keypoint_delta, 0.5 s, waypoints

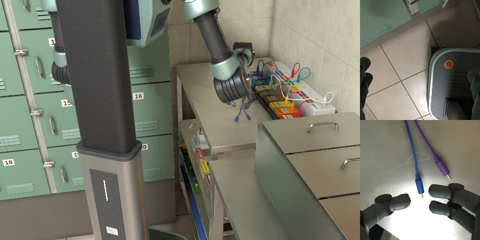R 219 705 1350, -3 100 -6, 89 0 -45, 21, tips 0 -20 129, 12 18 131, -12 18 131. L -393 1033 1441, 2 99 15, 94 3 -34, 126, tips 0 75 145, 12 -74 147, -12 -74 147. Base. Camera 1641, -1 49 87, 100 3 0

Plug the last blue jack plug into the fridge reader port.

R488549502512503491525496500t500500500i500500500m500500500 B500500500
